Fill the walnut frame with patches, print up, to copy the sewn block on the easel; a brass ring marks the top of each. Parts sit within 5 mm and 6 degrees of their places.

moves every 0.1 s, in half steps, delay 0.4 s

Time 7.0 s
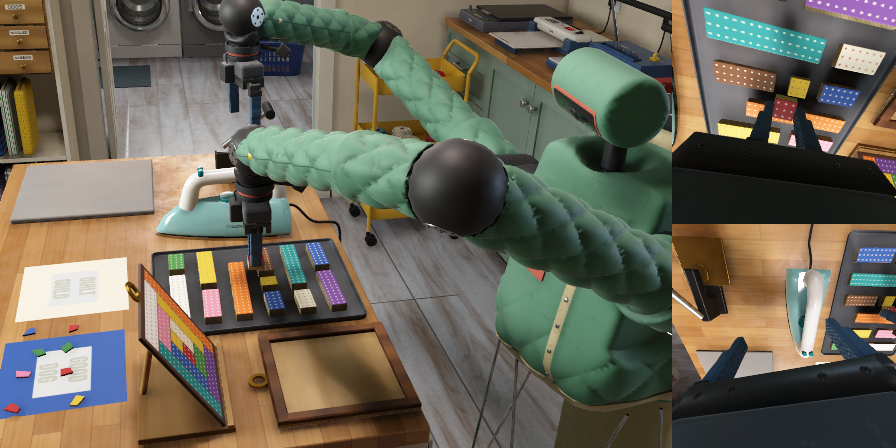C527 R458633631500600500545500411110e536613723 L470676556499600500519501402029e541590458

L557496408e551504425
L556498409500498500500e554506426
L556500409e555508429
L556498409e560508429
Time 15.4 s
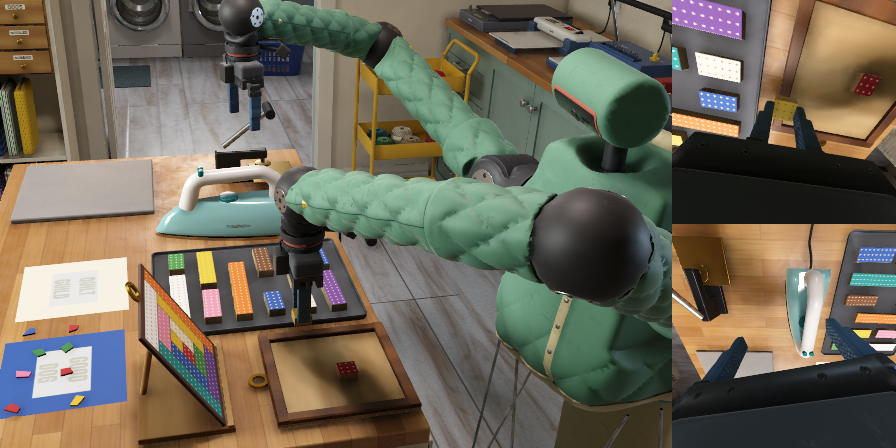C527 R457634631500600500545500411110e536614723 L492676512500600500521500402029e568588419

L519506458
L512506475
L507504486
L505504494
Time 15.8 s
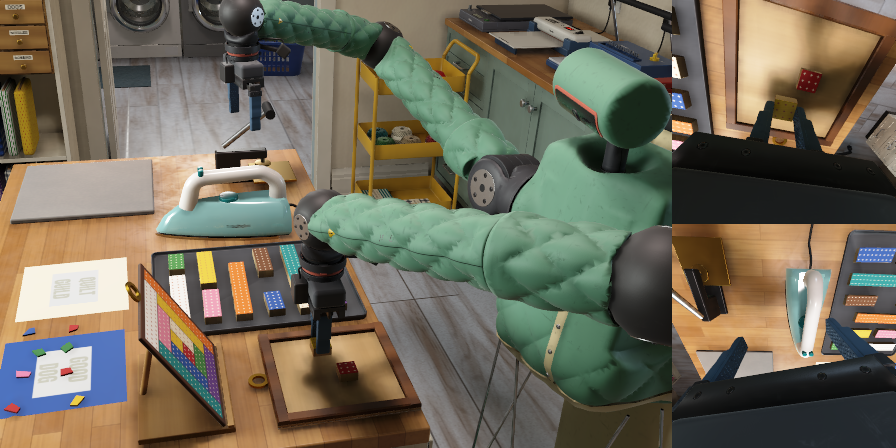C527 R458633631500600500545500411110e536614723 L500676493500600500521500402029e583590405

hold
L503498499
hold
hold
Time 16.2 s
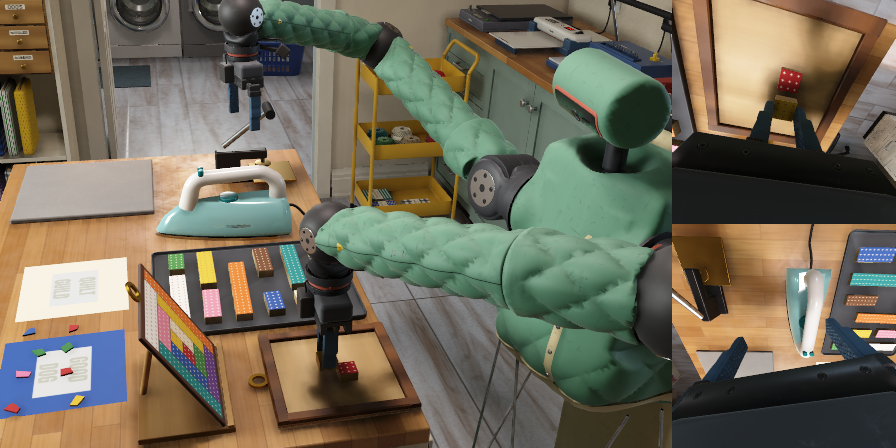C527 R457634631500600500545500411110e536614723 L502678488500600500521500402029e588592400

L501506498
L500516500
L504518500
L506512501
L506510501
L504508500
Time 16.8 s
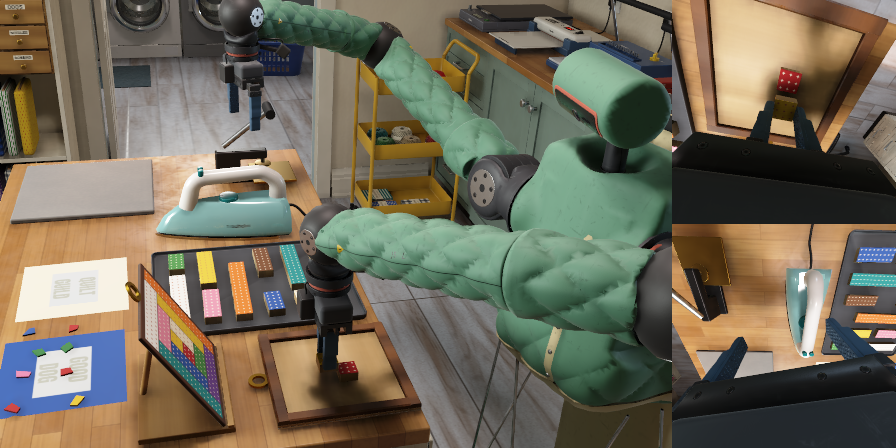C527 R457633631500600500545500411110e536614723 L502679488500600500521500402029e588593400

L503506499500502500500
L503504499500502500510
L503500499500500500507
hold
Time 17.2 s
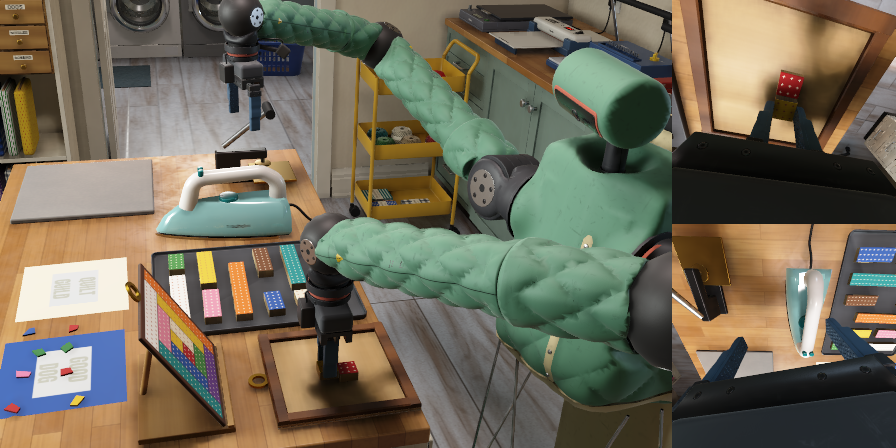C527 R457633631500600500545500411110e536614723 L502683488500600500521500402029e587594400

hold
hold
hold
hold
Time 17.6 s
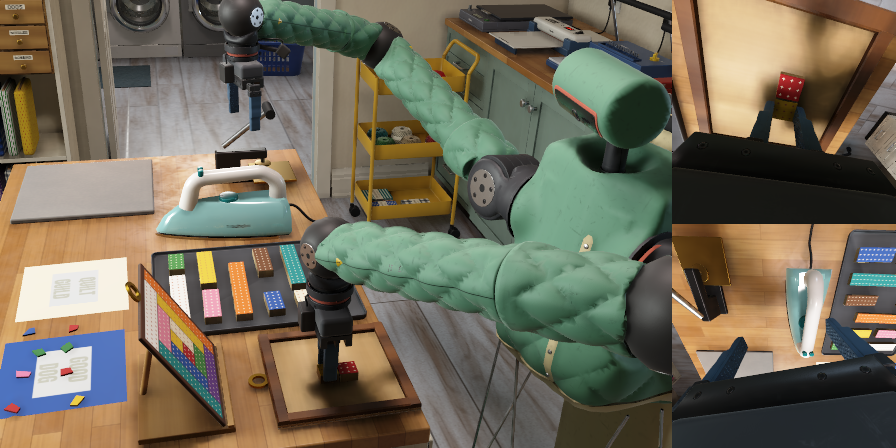C527 R457634631500600500545500411110e536614723 L502684488500600500521500402029e586595399

hold
L503486499e496496504
L504474502e499488506
L500468518e488486516
R504496500 L496468540502500501509e473486527
